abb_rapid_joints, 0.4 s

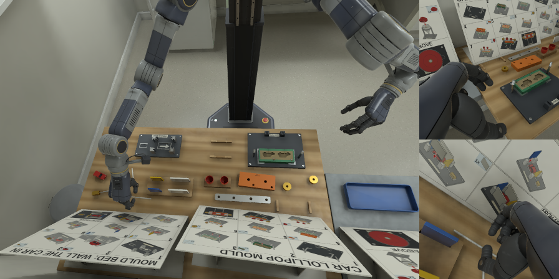R joints 41 47 -40 48 36 -51 -14, 640 -403 848, 0 0 -100, 100 -3 0, 7, tips 17 31 107, 18 63 108, 6 43 74, -10 41 66, -22 39 60. L joints 15 92 125 95 -68 -108 -116, 378 337 975, -1 -59 -81, -97 21 -14, 66, tips 15 -7 124, 24 -87 125, 6 -87 125, -10 -40 66, -21 -39 59. Torso joints 647. Base. Camera 805 -30 1647, -45 -12 -88, -7 99 -10
T_ROB_R: MoveAbsJ [41.4,46.8,-40.2,48.3,36.2,-51.3,-13.6], vmax, fine, tool0;
T_ROB_R: g_MoveTo 7.1;
T_ROB_R: Set_thumb [17.4,31.0,106.7];
T_ROB_R: Set_index [18.1,62.7,108.0];
T_ROB_R: Set_middle [6.1,43.4,74.3];
T_ROB_R: Set_ring [-9.8,40.5,65.7];
T_ROB_R: Set_little [-21.7,39.0,59.7];
T_ROB_L: MoveAbsJ [14.8,92.0,124.9,95.3,-68.2,-107.7,-116.1], vmax, fine, tool0;
T_ROB_L: g_MoveTo 65.6;
T_ROB_L: Set_thumb [15.1,-6.5,124.4];
T_ROB_L: Set_index [23.9,-87.1,125.3];
T_ROB_L: Set_middle [5.8,-87.1,125.3];
T_ROB_L: Set_ring [-9.9,-40.4,66.2];
T_ROB_L: Set_little [-21.0,-38.7,59.2];
Set_torso [647.2];
Set_base [0.0,0.0,0.0];

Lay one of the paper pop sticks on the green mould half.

T_ROB_R: MoveAbsJ [40.9,46.0,-40.1,46.5,35.8,-49.3,-13.6], vmax, fine, tool0;
T_ROB_R: Set_thumb [17.4,31.1,106.2];
T_ROB_R: Set_index [18.1,62.8,108.0];
T_ROB_R: Set_middle [6.1,43.5,74.6];
T_ROB_R: Set_ring [-10.5,40.6,65.7];
T_ROB_R: Set_little [-21.5,39.0,59.8];
T_ROB_L: g_MoveTo 65.8;
T_ROB_L: Set_thumb [15.2,-6.4,124.4];
T_ROB_L: Set_middle [5.8,-87.2,125.3];
T_ROB_L: Set_ring [-10.0,-40.7,65.9];
T_ROB_L: Set_little [-20.7,-38.6,59.2];
Set_base [0.1,0.1,0.0];
